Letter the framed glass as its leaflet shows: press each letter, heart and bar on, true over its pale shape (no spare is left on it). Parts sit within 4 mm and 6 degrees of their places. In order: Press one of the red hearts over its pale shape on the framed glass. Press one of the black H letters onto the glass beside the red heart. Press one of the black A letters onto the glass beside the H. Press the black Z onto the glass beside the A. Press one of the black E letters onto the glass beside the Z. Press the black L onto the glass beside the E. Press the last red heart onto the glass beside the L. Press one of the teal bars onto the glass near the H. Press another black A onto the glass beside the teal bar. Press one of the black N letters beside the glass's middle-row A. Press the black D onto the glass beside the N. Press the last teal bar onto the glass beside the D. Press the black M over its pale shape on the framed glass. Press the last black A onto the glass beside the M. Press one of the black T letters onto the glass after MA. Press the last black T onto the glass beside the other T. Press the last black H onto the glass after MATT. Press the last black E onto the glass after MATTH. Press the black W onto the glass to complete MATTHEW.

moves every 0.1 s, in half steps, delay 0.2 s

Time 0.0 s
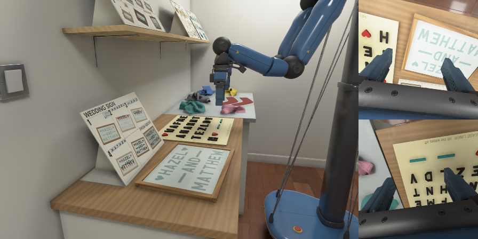C516 R573559617500600500474500404094e650521616 L543556503500600500474500404094e619520509

hold
B501502501
B505507503
B509514506
B513521508
B518527511
B522533514
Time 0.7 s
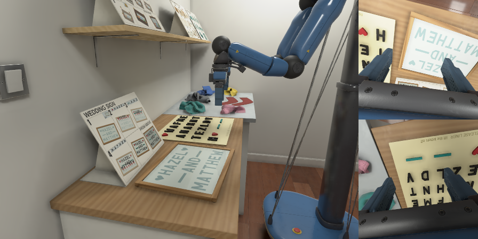C516 R570559613500600500475499403094e647521613 L540555499500600500475499403094e617520505

B524538516
B527542517
B529545519
B531549521
B532551521
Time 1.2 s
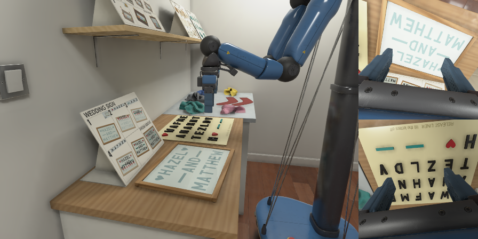C516 R548559588500600500481500402094e627521595 L525556473500600500481500402094e603520486

B533551521
B532551522
B532551522
L503498501 B531548520
B529545519
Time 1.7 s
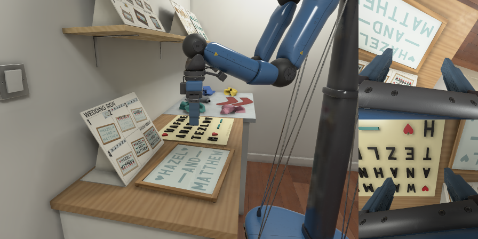C516 R521559553500600500489500401094e600521567 L509556436500600500489500401094e585520456

B526542518
B524537515
B521532513
B517526511
B513519508
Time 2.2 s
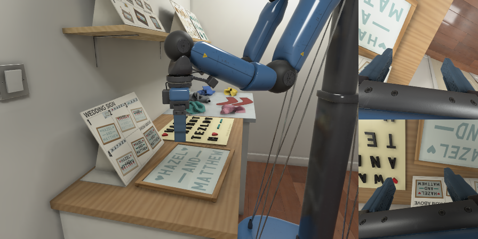C516 R502559522500600500496500400094e579521540 L497556404500600500496500400094e572520429

B509513506
hold
hold
hold
hold
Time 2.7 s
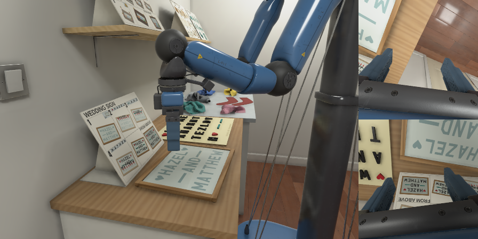C516 R495559511500600500498500400094e571521529 L494556394500600500498500400094e567520418

hold
hold
hold
hold
hold
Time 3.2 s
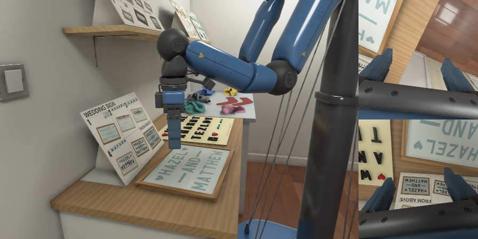C516 R496559512500600500498500400094e571521530 L494556394500600500498500400094e567520418

hold
R501500502 L501500502
R500508500e500508500 L500508500e500508500
R499520498e500520500 L499520498e500520500
R499532498e500534500 L499532498e500534500
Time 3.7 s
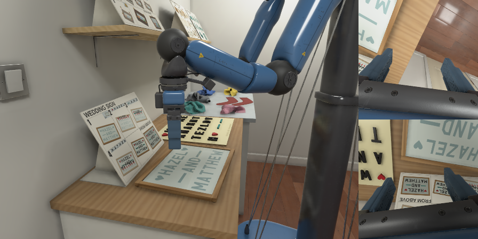C516 R496559512500600500498500400094e571521530 L494556395500600500498500400094e567520418

R500540500e500540500 L500540500e500540500
R501548502e503542501 L501548502e503542501
R501548502e503540501 L501548502e503540501
R502542499e502540499 L502542499e502540499
R502540499e500540500 L502538499e500540500
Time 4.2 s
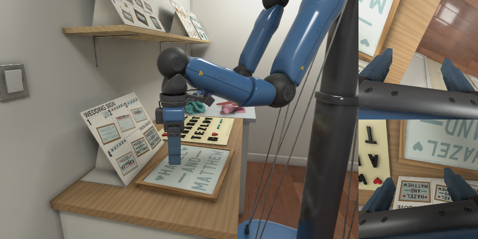C516 R496570512500600500498500400094e571530530 L494567394500600500498500400094e567529418

R502540499e500540500 L500540500e500540500
R500540500e500540500 L500540500e500540500
R500536500e500540500 L500536500e500540500
R500536500e500540500 L500536500e500540500
R500538500e500540500 L500538500e500540500
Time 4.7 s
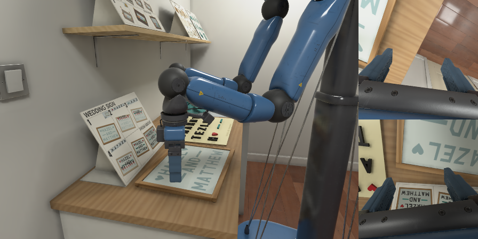C516 R496582512500600500498500400094e571541530 L494579394500600500498500400094e567540418

R500542500e500540500 L500540500e500540500
R500538500e500540500 L500538500e500540500
R500538500e500540500 L500540500e500540500
R500538500e500540500 L500538500e500540500
R503538501e500540500 L502536499e500540500
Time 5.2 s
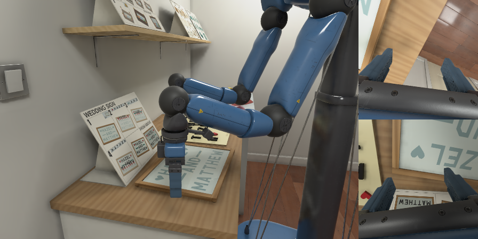C516 R496593512500600500498500400094e571552530 L494590394500600500498500400094e567551418

R501532502e498540501 L502530499e498540501
R500520500e497532499 L500522500e497532499
R500508500
hold
hold
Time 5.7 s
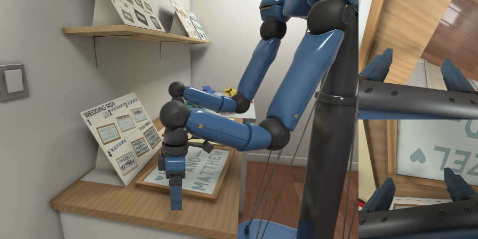C516 R496601512500600500498500400094e571563530 L494598394500600500498500400094e567562418

R502500499 L503502501
hold
R500502500500500500460 L502500499
R499510509500494500460 L508500493499498503500
R498518520499486503460 L520500483499494503500
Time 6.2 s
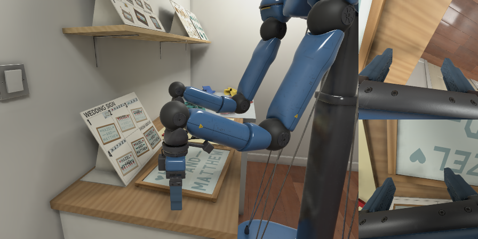C516 R496601512500600500498500400094e571563530 L494598394500600500498500400094e567562418

R497522530497478503500 L537498473497490505500
R494522540497472505460 L551494464497486509500
R492514547497468505472 L563492460496484512500
R491504549497466505500 L569490460495484510500
R490500547497466505500 L574488463495482510500
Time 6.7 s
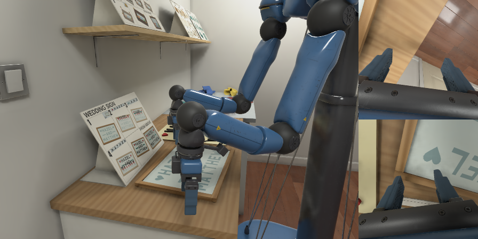C516 R495606520498600498517498401052e573564532 L503597387494600498507498400094e574565418

R488500546497466505500 L575484467495482510500
R486500547497466505500 L571482472494484508500
R486500547497466505500 L565484479494484508500
R486500547497466505500 L551486488496488506500
R483498545497466505500 L534490493497492503500
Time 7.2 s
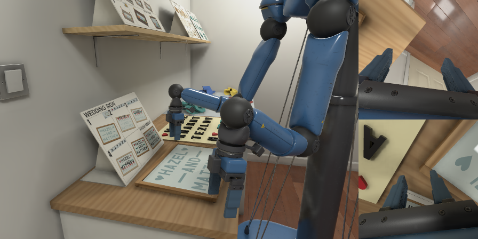C516 R491606533494600493548497413045e573564537 L523593378485598491523495403094e591570422

R481498544497466505500 L518496496
R481500544497466505500
R481500544497466503500
R478498543497466503500
R478498543497466505500
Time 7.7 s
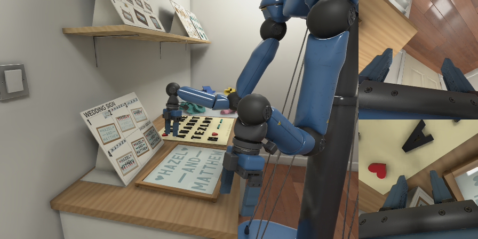C516 R487606546493599488574497433045e569563542 L530591377483598488528494404094e597570425

R478500541496466506500 L500498500
R479502539496468506500
R478504537497472505500
R483504527499478504500
R489504518501486502500
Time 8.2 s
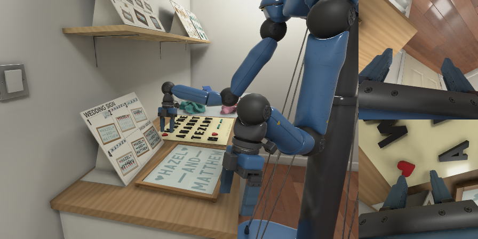C516 R480606557494598482592499460045e562558549 L530591377483598488528494404094e597570425

R494502508501492502500
hold
hold
hold
R500512500499502498500 L500500500
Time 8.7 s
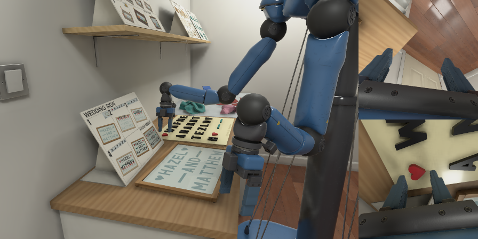C516 R478607560494598481595500470045e559556551 L530591377483598488528494404094e597570425

R498522501
R498520501500502500500
R500512500500502500476
R502506499
R500502500
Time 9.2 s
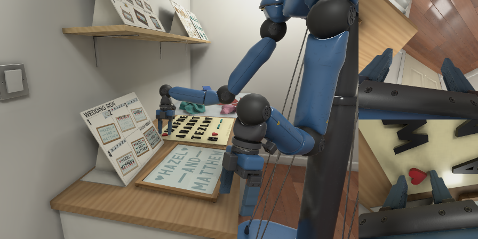C516 R478611560494598481595499468045e559556551 L530591377483598488528494404094e597570425

hold
hold
hold
hold
hold
R503486497
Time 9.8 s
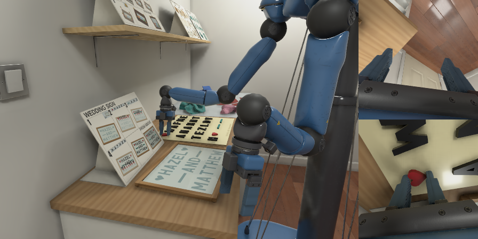C516 R478612560494598481595499468031e559556551 L530591377483598488528494404094e597570425

R510474491
R521474480
R532478468500500500500
R544486450
R555496429
